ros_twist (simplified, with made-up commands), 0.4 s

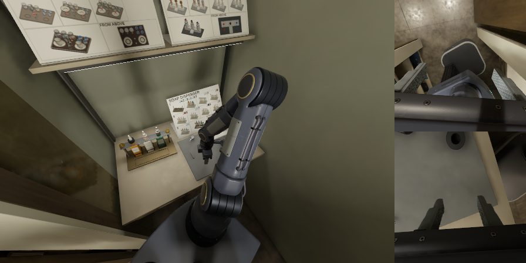R 272 -373 102, 0 0 -100, -77 64 0, 56. L 168 385 390, 0 0 -100, 82 -57 0, 110. Base. Head -45 48. Camera 26 -56 779, 47 -47 -75, -71 -70 0

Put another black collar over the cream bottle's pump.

right_twist: {linear: {x: -0.139, y: -0.131, z: -0.040}, angular: {x: 0.00, y: 0.00, z: 0.00}}
right_gripper: {position: 0.056}
left_twist: {linear: {x: -0.001, y: 0.000, z: 0.000}, angular: {x: 0.00, y: 0.00, z: 0.00}}
left_gripper: {position: 0.110}
cmd_vel: {linear: {x: 0.000, y: 0.000}, angular: {z: 0.000}}
head: {pan: 0.00, tilt: 0.00}
